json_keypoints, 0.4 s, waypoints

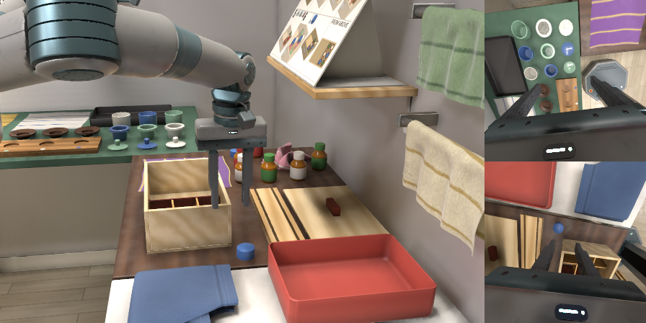R 621 -253 119, 0 6 -100, -100 0 0, 50. L 371 481 272, 0 0 -100, 0 -100 0, 128. Base. Camera 476 -1122 532, 18 92 -35, 98 -19 0
{"right": {"points": [621.8, -259.5, 239.2, 656.1, -252.6, 119.2, 586.4, -252.7, 119.6]}, "left": {"points": [371.3, 481.5, 391.8, 371.2, 407.4, 271.8, 371.0, 555.4, 271.7]}, "base": [0.0, 0.0, 0.000]}

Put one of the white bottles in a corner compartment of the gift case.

{"right": {"points": [649.3, -274.1, 190.0, 685.6, -272.0, 70.0, 612.9, -271.7, 70.0]}, "left": {"points": [370.8, 481.7, 391.5, 370.9, 407.7, 271.6, 370.6, 555.7, 271.5]}, "base": [0.0, -0.4, 0.000]}
